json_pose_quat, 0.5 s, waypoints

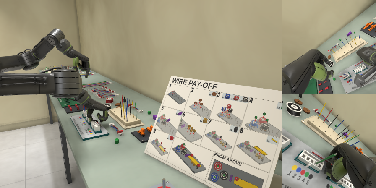R 527 58 15, 1 0 -100, 100 2 1, 3, tips 18 34 106, 18 60 108, 6 44 74, -10 40 66, -22 39 59. L 501 202 232, 0 -1 -100, -100 -1 0, 7, tips 15 -31 124, 15 -64 126, 7 -44 74, -10 -40 66, -22 -39 60. Base. Camera 266 -1018 424, 40 88 -24, 90 -42 -5
{"right": {"position": [0.527, 0.058, 0.015], "rotation": [0.003, 0.699, 0.715, 0.001], "gripper": 0.003, "thumb": [0.018, 0.034, 0.106], "index": [0.018, 0.060, 0.108], "middle": [0.006, 0.044, 0.074], "ring": [-0.010, 0.040, 0.066], "little": [-0.022, 0.039, 0.059]}, "left": {"position": [0.501, 0.202, 0.232], "rotation": [0.005, 0.711, -0.704, 0.004], "gripper": 0.007, "thumb": [0.015, -0.031, 0.124], "index": [0.015, -0.064, 0.126], "middle": [0.007, -0.044, 0.074], "ring": [-0.010, -0.040, 0.066], "little": [-0.022, -0.039, 0.060]}, "base": [0.000, 0.000, 0.000]}

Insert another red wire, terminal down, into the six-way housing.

{"right": {"position": [0.527, 0.058, 0.005], "thumb": [0.018, 0.033, 0.105], "index": [0.018, 0.059, 0.108], "middle": [0.007, 0.044, 0.074], "ring": [-0.010, 0.040, 0.067], "little": [-0.021, 0.039, 0.059]}, "left": {"gripper": 0.008, "thumb": [0.015, -0.032, 0.124], "middle": [0.007, -0.044, 0.073], "little": [-0.021, -0.039, 0.060]}}
